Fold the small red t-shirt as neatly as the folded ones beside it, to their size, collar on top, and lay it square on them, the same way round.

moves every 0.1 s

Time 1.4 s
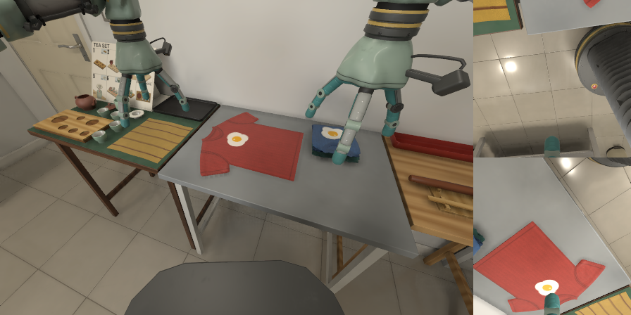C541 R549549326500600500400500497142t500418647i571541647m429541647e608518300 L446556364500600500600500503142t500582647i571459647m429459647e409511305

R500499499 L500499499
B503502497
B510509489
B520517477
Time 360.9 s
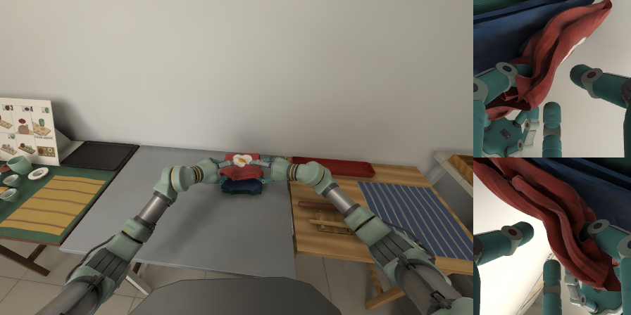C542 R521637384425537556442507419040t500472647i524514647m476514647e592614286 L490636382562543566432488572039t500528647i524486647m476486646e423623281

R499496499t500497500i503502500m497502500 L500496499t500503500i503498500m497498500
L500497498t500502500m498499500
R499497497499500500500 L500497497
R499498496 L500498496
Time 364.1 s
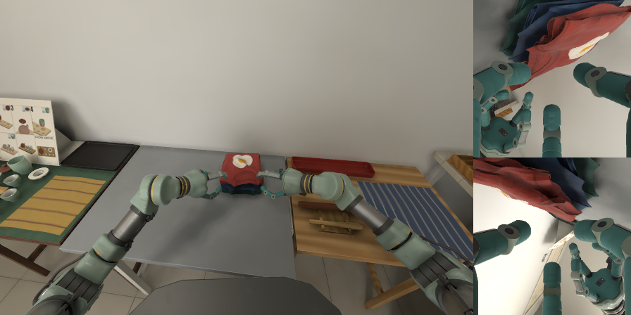C542 R526633363425544550442495418045t500470647i526515647m474515647e608612274 L484632362562552559432498573044t500530647i526485647m474485647e410625272

L499499499500500500500
hold
hold
R497493504496503499500 L496497498500500500500t500501500i501500500m499500500
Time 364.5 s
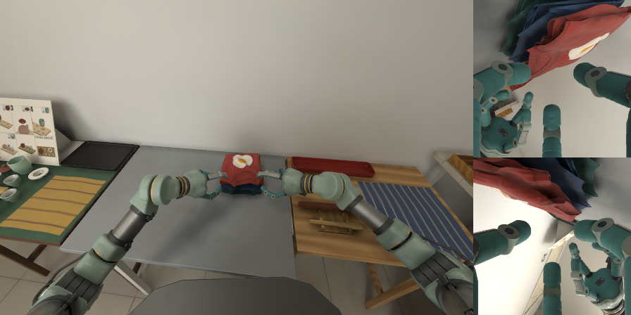C542 R526633363425544550443495418045t500470647i526515647m474515647e608612274 L484632361561552559432498573044t500530647i526485647m474485647e410625271

R494488510492506498500t500499500m499500500 L493495498499501499500t500503500i502499500m498499500
R492483515489508497500 L490493498498502499500
R490483518488509496500i501500500 L488493498497502499500t500503500i503498500m497498500
R490484518488509496500t500499500 L487493498497502499500m498499500
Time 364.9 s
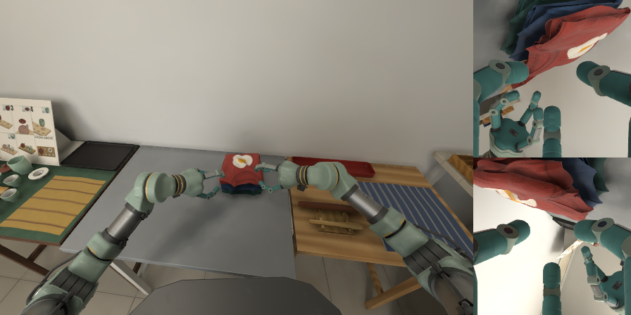C542 R524629368430551550436488424046t500469647i527515647m473515647e606609280 L481631361563553557433500574050t500533647i528483647m472483647e408624272

R490485518488509496500t500499500i501501500m499501500 L487493497497502499500t500502500i503498500m497498500
R491487518487509496500 L488493497498502499500m498499500
R490488519487509496500t500499500i501501500 L489493497498502500500t500503500i502499500m498499500
R491490519487509496500 L488493497497502500500t500502500
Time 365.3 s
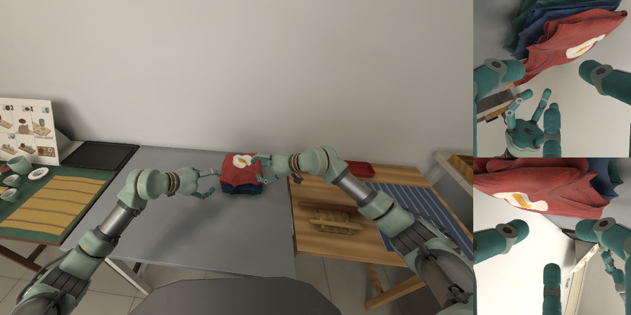C542 R522626374437561549429481432048t500468647i528516647m472516647e601604288 L477629360564554555434502575055t500536647i531482647m469482647e405622272

R490491519488509497500t500499500 L488493498497502500500t500503500i502499500m498499500
R490492519488509496500 L488493498497502499500
R489494519487509496500t500499500i501500500m499501500 L488493498498503499500t500503500i503499500m497498500
R489495519487509496500 L488493497498502499500m498499500
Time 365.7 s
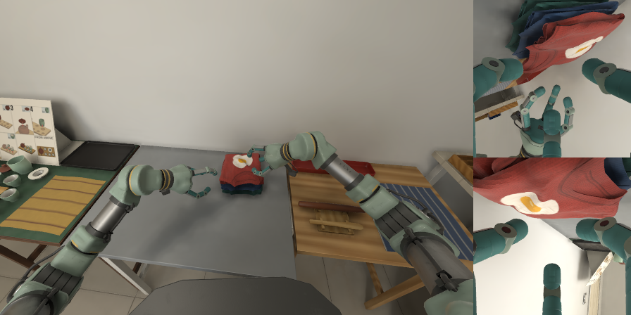C542 R519625380444569546422475442050t500467647i528516647m472516647e595599297 L474628360566555551436505577060t500539647i533481647m467481647e402619272

R489496519488509497500t500499500 L488493497497502499500t500502500i503499500m497498500
R489498521489508497500 L488493497497502500500m498499500
R488500522490507497500t500499500i501501500m499500500 L488493498497502500500t500502500i502498500m497499500
R487502525490507497500 L489493497498502500500t500502500m498499500
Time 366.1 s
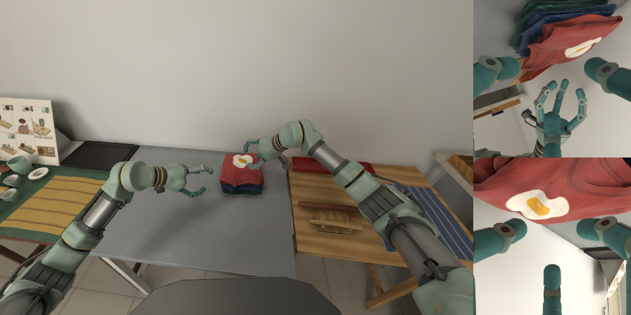C543 R515629389450576541417471452052t500466647i529517647m471517647e586597307 L470630362567556549437507578065t500541647i535480647m464480647e398621275

R486505526490507497500t500499500i501501500m499501500 L489493497498502499500t500503500i502498500m498499500
R486506526490507497500t500499500 L488493497498502499500
R487508524490507497500t500499500i501501500m499501500 L488493498497502499500t500503500i503499500m498498500
R488509521491507497500t500499500 L488493498497503499500
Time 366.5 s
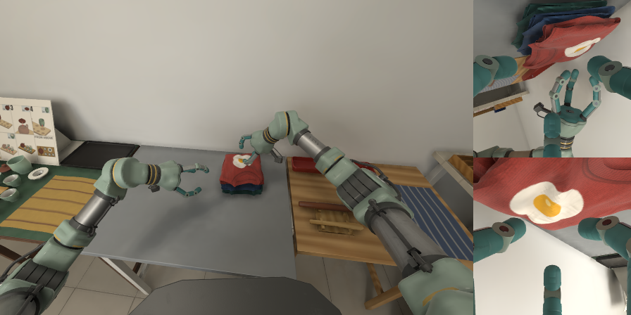C543 R511632397455582535413469461054t500465647i530518647m470518647e574591314 L466628361568557546439510579070t500544647i537478647m463478647e396618275

R490509517491507497500 L489493497t500503500i503499500m497498500
R493509512492506497500 L489493497498502500500
R496509506493505498500 L489493497497502500500t500503500i502498500m497499500
R499509502 L489493497497502500500
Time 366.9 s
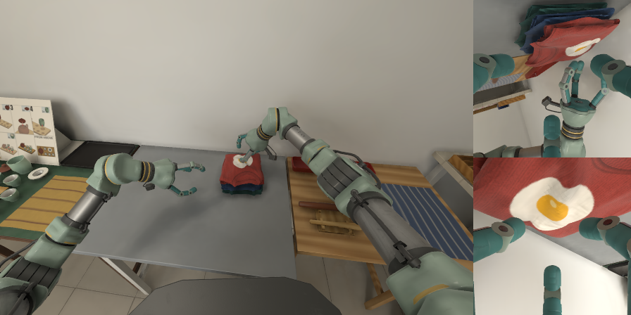C543 R509635402459586531410468470055t500465647i530518647m470518647e562586318 L463627360570558542441513580076t500547647i540477647m460477647e393616275

R500509499 L489493497497502499500t500502500i503498500m498499500
R501509498 L489493497498502499500m498499500
R501510497 L489492498498502499500t500502500i503499500m497498500
R501510498 L490493498497502500500t500502500
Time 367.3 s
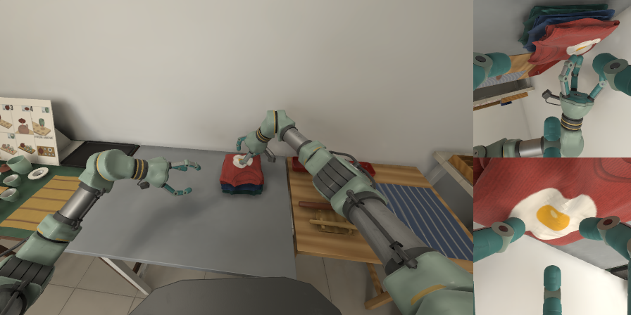C543 R509639402460586530410468471055t500465647i530518647m470518647e559586318 L459625360571558539443515581081t500548647i542476647m458476647e391614275

R501510498 L489493498497502500500t500503500i502499500m498498500
R501510498 L489493497497502500500
R501511497 L489493497497503500500t500503500i503498500m498499500
R501511497 L489493497
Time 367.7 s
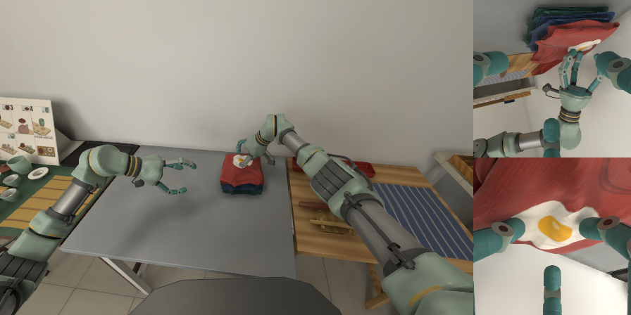C543 R509642402460586530410468471055t500465647i530518647m470518647e558587318 L455623359572559536445518581086t500551647i544474647m456474647e389611276

R502511497 L490493497498502499500
R501507498 L493495497
L496496498499501500500
R501500498
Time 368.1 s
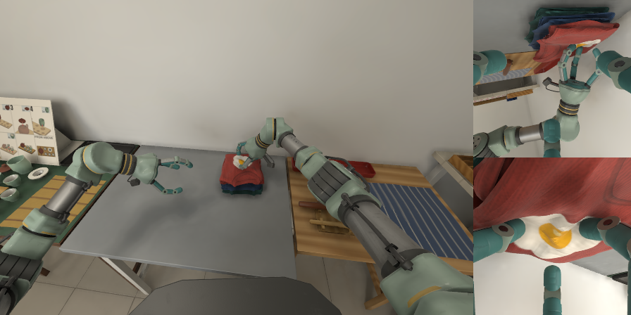C543 R509645402460586530410468471055t500465647i530518647m470518647e557588317 L453622359573559534446519582088t500552647i546474647m455474647e387609276

hold
hold
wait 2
R502498496 L502498499
Rt500499500
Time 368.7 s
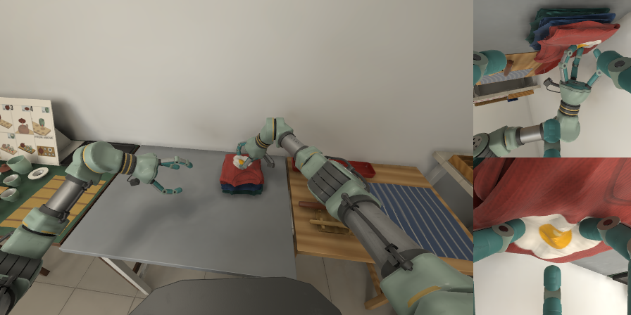C543 R509645402460586530410468471055t500465647i530518647m470518647e557588317 L453622359573560533446520582088t500552647i546474647m455474647e387609276

R503498496
L502499499
hold
hold
hold
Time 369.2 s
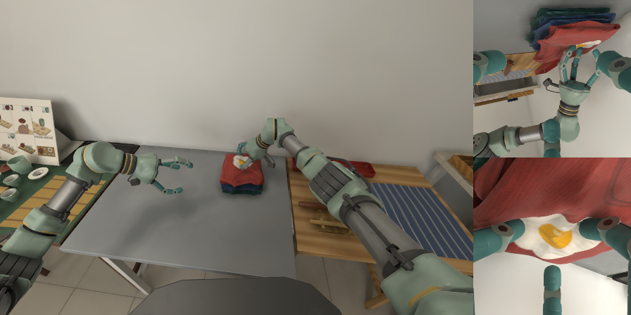C543 R509645402460586530410468471055t500464647i530518647m470518647e558589317 L453622359573560533446520582088t500552647i546474647m455474647e387609276

R501498497
Rt500499500i501500500m499500500
R500499497t500497500i503501500m498501500
R500500497t500498500i501500500m499500500
R499500497501500500500t500495500i504501500m497502500
R499499497t500497500i501500500m499501500
R499498497501500499500t500493500i505503500m496502500
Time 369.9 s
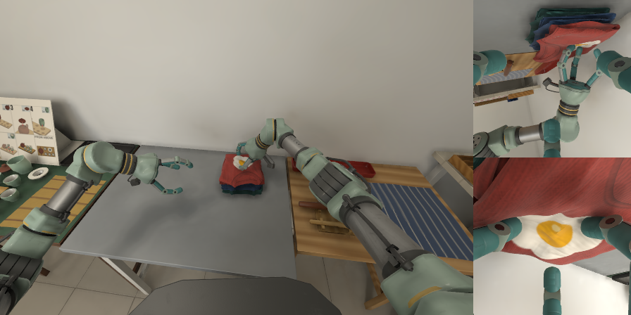C543 R509645401460586531410468471060t500461646i533519647m467519647e558589317 L453622359573560533446520582088t500552647i546474647m455474647e387609276

R499498497t500496501i503502500m499501500
R499498497t500492500i507504500m495502500
R499498497t500495501i505503500m498501500
R499498497501499500500t500491500i508505500m495503500
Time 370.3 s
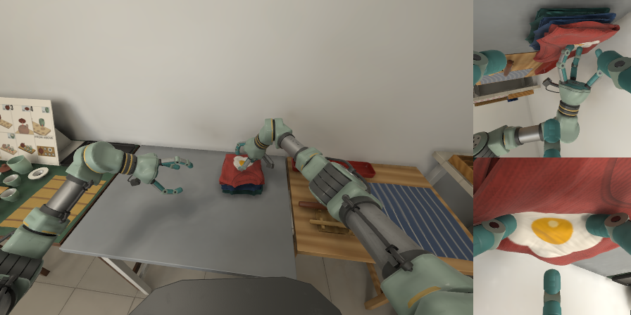C543 R508645401461587531410469471070t500456647i537521647m464521647e558589317 L453622359573560533446520582088t500552647i546474647m455474647e387609276

R499498497t500494500i505503500m498501500
R499498497t500492500i507504500m496503500
R499498497t500494500m497502500
R499498498t500492500i503502500m496503500
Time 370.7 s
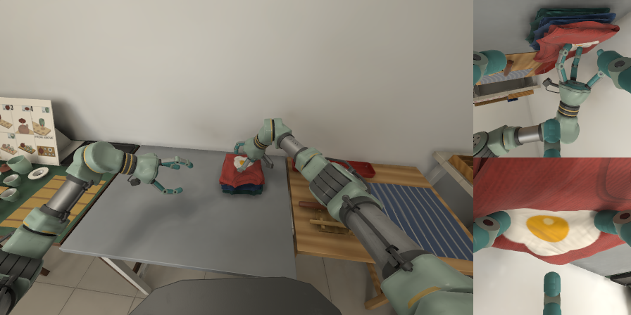C543 R507645401460586531410470470081t500451647i543525647m461523647e558589317 L453622359573560533446520582088t500552647i546474647m455474647e387609276

R499498498m496502500
R499496498i499500500
R500493497t500495500
R500488497
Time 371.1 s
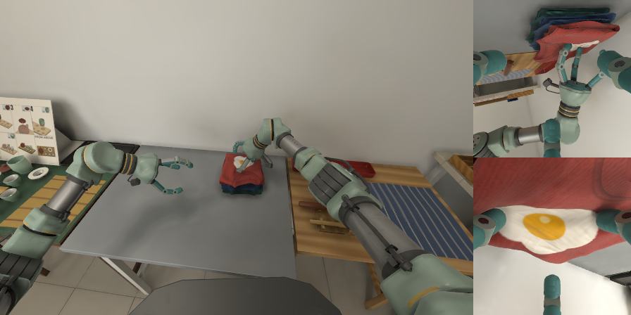C543 R507644401460586531410470470087t500447646i544526647m457525647e558589317 L453622359573560533446520582088t500552647i546474647m455474647e388609276

R501484498t500503500i496498500m504497500
R501479498t500509500i491495499m510494499
R501475498t500515499i486491498m515491497
R503473494t500501500i503501500m496502500
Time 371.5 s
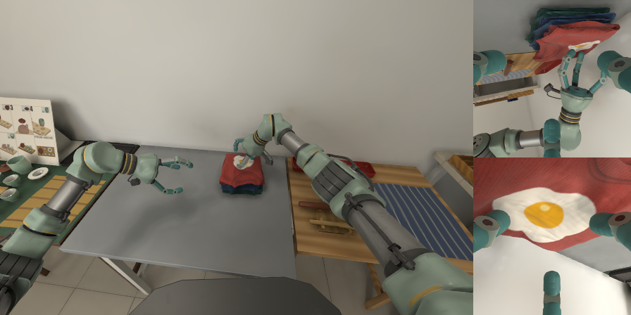C543 R507639401460586531410470470070t500453646i536521646m465520646e559587317 L453622359573560533446520582088t500552647i546474647m455474647e387609276

R505475487500500499500m491505501
R509477481
R513480476
R516482474501499501500
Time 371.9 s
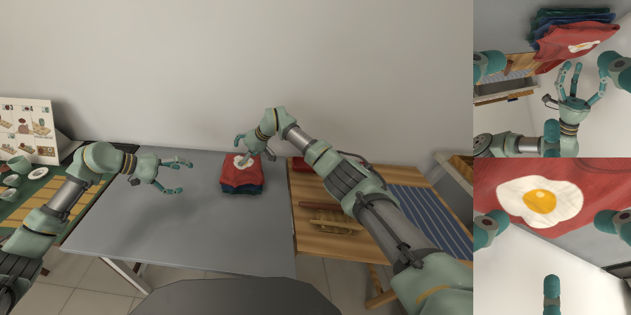C543 R509632397461587531409471470083t500450647i543525646m457524647e567587317 L453622359573560533446520582088t500552647i546474647m455474647e387609276

R518483472502498501500
R520485470505496502500t500499500i501501500m499501500
R522486469509493503500
R526487467512491505500i501501500e549522474
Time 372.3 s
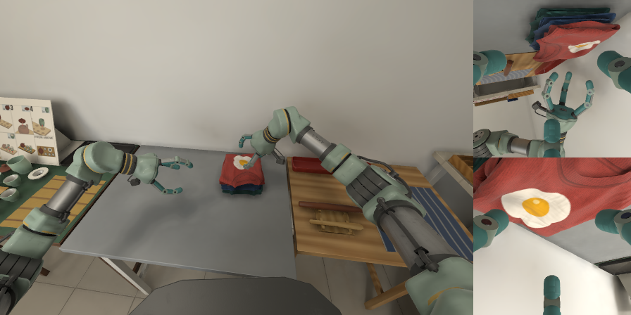C543 R514628389459585534411471466085t500449647i544525646m456525647e581589313 L453622359573560533446520582088t500552647i546474647m455474647e387609276

R530488466514489505500
R534489465515488506500t500499500i501501500m499501500
R537490464516488506500i501500500
R540491463516488506500t500499500i501501500
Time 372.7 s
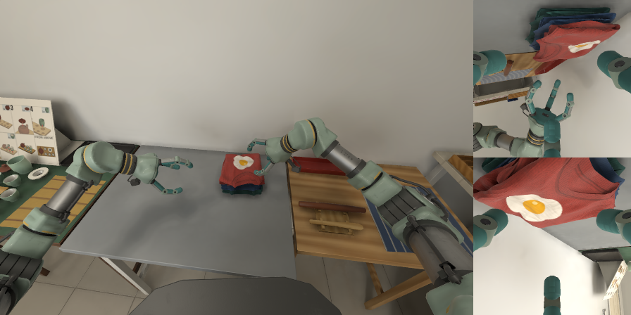C543 R523624379450576541417472451087t500449647i544526646m456526647e597596302 L453622359573560533446520582088t500552647i546474647m455474647e387609276

R543491462516489506500t500499500
R536493468513491504500
R524495479508494503500i501500500
hold
